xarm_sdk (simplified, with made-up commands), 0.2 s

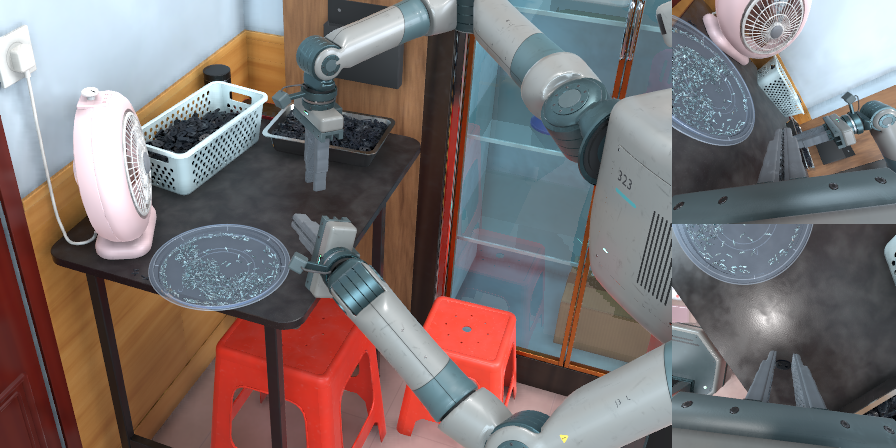R 388 -632 64, 6 3 -100, 7 -100 -2, 27. L 486 -447 105, 1 -99 -14, -31 -14 94, 3. Camera 905 760 993, -31 -76 -57, -93 37 0
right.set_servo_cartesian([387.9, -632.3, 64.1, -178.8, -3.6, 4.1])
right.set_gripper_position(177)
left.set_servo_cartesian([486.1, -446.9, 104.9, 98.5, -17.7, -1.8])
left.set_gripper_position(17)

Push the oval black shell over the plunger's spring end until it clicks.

right.set_servo_cartesian([417.2, -605.5, 77.1, -174.0, -5.5, -21.6])
right.set_gripper_position(1)
left.set_servo_cartesian([486.3, -447.2, 104.4, 98.4, -17.8, -1.8])
left.set_gripper_position(1)
